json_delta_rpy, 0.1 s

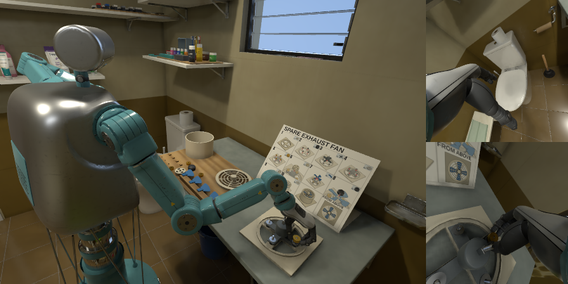R 395 -650 48, 0 -1 -100, 26 -97 1, 23, tips 14 27 124, 24 66 125, 6 65 125. L 365 446 157, 0 0 -100, -91 -42 0, 96, tips 15 12 123, 21 -106 124, 4 -106 125. Base. Camera -194 -767 627, 69 59 -42, 66 -75 4

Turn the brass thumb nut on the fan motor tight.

{"right": {"position": {"x": -0.4, "y": 0.2, "z": -0.1}, "rotation": {"roll": 0.4, "pitch": 0.4, "yaw": 10.0}, "thumb": {"thumb_x": 0.0, "thumb_y": -1.1, "thumb_z": -0.9}}}
